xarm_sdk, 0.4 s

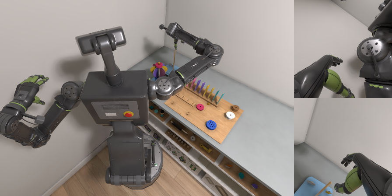R 549 -374 249, 14 -11 -98, 73 -66 18, 64, tips 15 7 124, 24 86 125, 6 86 125, -9 40 66, -21 39 60. L 9 343 374, 69 14 -71, -73 17 -66, 96, tips 15 12 123, 21 -106 124, 4 -106 125, -13 -107 122, -28 -104 102. Base. Camera -441 -162 879, 61 3 -79, 0 -100 -4
right.set_servo_cartesian([548.5, -373.5, 248.8, 169.5, -0.9, 47.8])
right.set_gripper_position(567)
right.move_thumb(14.6, 7.2, 124.1)
right.move_index(23.7, 86.1, 125.2)
right.move_middle(6.0, 86.3, 125.2)
right.move_ring(-9.5, 40.2, 66.0)
right.move_little(-21.4, 39.4, 59.5)
left.set_servo_cartesian([8.9, 342.7, 373.8, -137.0, 12.9, -91.7])
left.set_gripper_position(850)
left.move_thumb(15.0, 12.0, 123.1)
left.move_index(21.1, -105.7, 124.2)
left.move_middle(4.0, -106.2, 125.3)
left.move_ring(-12.5, -106.9, 121.5)
left.move_little(-28.1, -104.4, 102.2)
base.move(0.0, 0.0, 0.0)

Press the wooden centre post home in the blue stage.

right.set_servo_cartesian([565.3, -372.6, 234.9, 169.5, -0.8, 47.8])
right.set_gripper_position(565)
right.move_thumb(14.8, 7.4, 123.9)
right.move_index(23.7, 86.3, 125.2)
right.move_middle(6.0, 86.4, 125.2)
right.move_little(-21.2, 39.2, 59.1)
left.set_servo_cartesian([9.6, 343.2, 373.5, -137.1, 12.9, -91.7])
base.move(-0.1, -0.1, 0.0)
